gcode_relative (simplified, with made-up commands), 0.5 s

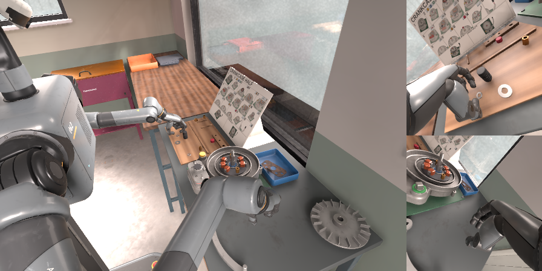R 532 -253 132, -2 -2 -100, 91 42 -2, 30, tips 17 24 124, 26 70 125, 6 70 125, -13 40 67. L 451 428 23, 0 0 -100, -99 -14 0, 14, tips 17 -25 108, 26 -67 109, 6 -44 75, -13 -40 67. Base. Camera 286 -575 702, 24 78 -58, 93 -35 -8

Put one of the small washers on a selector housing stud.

T1 G91 G1 X0.0 Y0.0 Z0.0 A0.0 B0.0 C0.0 S29.9
T2 G91 G1 X0.7 Y-0.4 Z-14.4 A0.0 B0.0 C0.0 S14.0
